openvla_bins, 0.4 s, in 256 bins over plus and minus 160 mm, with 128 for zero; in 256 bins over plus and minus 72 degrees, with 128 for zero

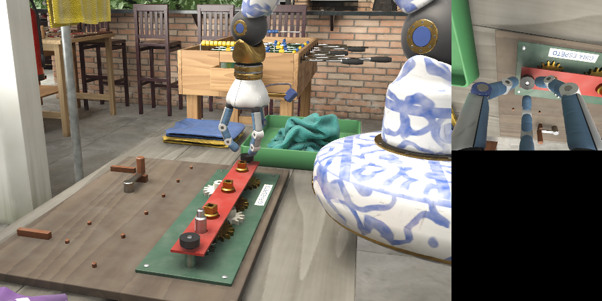R 46 -10 1047, 0 95 32, -61 25 -75, 34, tips 0 -25 146, 21 12 147, -22 13 146. Base. Camera 397, 0 -95 -30

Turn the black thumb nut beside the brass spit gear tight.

128 131 129 128 46 101 60 128 128 128 128 128 128 128 128 128 128 128 128
